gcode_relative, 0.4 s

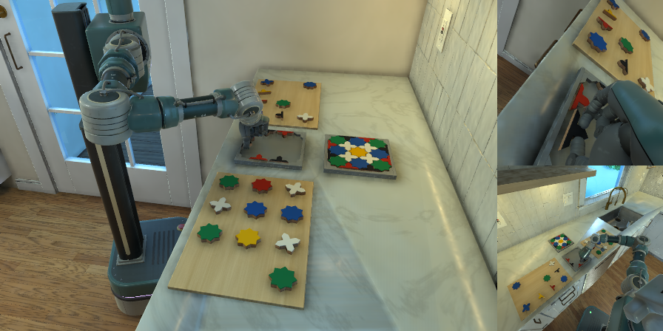R 392 -318 26, 1 0 -100, 35 94 0, 4, tips 18 33 106, 18 59 108, 7 45 63, -11 42 56, -22 42 51. Base. Camera 246 -1253 610, 12 81 -57, 99 -16 -1

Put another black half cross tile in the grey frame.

G91 G1 X-1.6 Y-0.2 Z-2.0 A0.1 B0.0 C0.7 S0.0
